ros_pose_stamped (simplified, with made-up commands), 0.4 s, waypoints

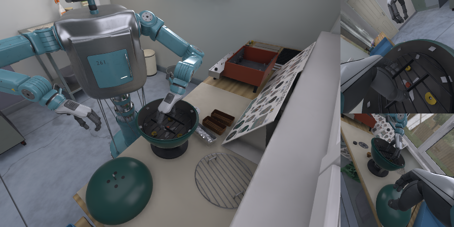R 480 -139 1002, 6 8 -99, 54 84 10, 33, tips 15 23 124, 23 71 125, 7 71 125. L 525 163 954, 0 0 -100, -49 87 0, 62, tips 15 -8 125, 24 -85 126, 6 -85 125. Base. Camera 1033 8 1492, -69 23 -68, 37 93 -5
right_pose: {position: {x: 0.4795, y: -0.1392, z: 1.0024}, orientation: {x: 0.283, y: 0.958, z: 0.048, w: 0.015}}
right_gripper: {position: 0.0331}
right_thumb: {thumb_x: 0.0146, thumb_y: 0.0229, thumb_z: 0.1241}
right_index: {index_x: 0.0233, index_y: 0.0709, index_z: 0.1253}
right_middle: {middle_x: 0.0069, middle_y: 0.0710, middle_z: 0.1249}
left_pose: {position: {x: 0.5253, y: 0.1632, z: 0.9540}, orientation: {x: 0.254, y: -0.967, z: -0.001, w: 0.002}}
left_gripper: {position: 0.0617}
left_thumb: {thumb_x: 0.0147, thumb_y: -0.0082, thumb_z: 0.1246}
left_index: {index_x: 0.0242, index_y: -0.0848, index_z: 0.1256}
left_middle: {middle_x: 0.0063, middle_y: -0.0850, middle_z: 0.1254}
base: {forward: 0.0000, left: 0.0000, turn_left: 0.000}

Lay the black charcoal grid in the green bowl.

right_pose: {position: {x: 0.4793, y: -0.1392, z: 1.0025}, orientation: {x: 0.282, y: 0.958, z: 0.048, w: 0.015}}
right_gripper: {position: 0.0328}
right_thumb: {thumb_x: 0.0147, thumb_y: 0.0228, thumb_z: 0.1241}
right_index: {index_x: 0.0233, index_y: 0.0712, index_z: 0.1253}
right_middle: {middle_x: 0.0069, middle_y: 0.0711, middle_z: 0.1248}
left_pose: {position: {x: 0.5254, y: 0.1633, z: 0.9370}, orientation: {x: 0.254, y: -0.967, z: -0.001, w: 0.001}}
left_gripper: {position: 0.0474}
left_thumb: {thumb_x: 0.0147, thumb_y: -0.0132, thumb_z: 0.1246}
left_index: {index_x: 0.0242, index_y: -0.0818, index_z: 0.1256}
left_middle: {middle_x: 0.0063, middle_y: -0.0820, middle_z: 0.1254}
base: {forward: 0.0000, left: 0.0001, turn_left: 0.000}
